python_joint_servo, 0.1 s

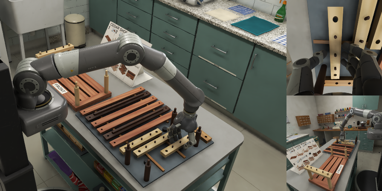R joints 34 67 4 69 -20 57 -131, 617 -349 48, -6 3 -100, 6 100 2, 45, tips 0 -35 176, 30 33 178, 0 33 178, -30 34 178. Torso joints 872. Base. Camera -329 -988 1131, 57 57 -59, 74 -67 8
arm.servo_j([0.595, 1.162, 0.067, 1.201, -0.357, 0.989, -2.279])
arm.gripper.move(0.045)
arm.move_thumb(0.000, -0.035, 0.176)
arm.move_index(0.030, 0.033, 0.178)
arm.move_middle(0.000, 0.033, 0.178)
arm.move_ring(-0.030, 0.034, 0.178)
torso.move(0.872)
base.move(0.000, 0.000, 0.000)

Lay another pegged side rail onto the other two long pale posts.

arm.servo_j([0.595, 1.162, 0.073, 1.201, -0.367, 0.989, -2.304])
arm.move_index(0.030, 0.032, 0.178)
arm.move_ring(-0.030, 0.032, 0.178)
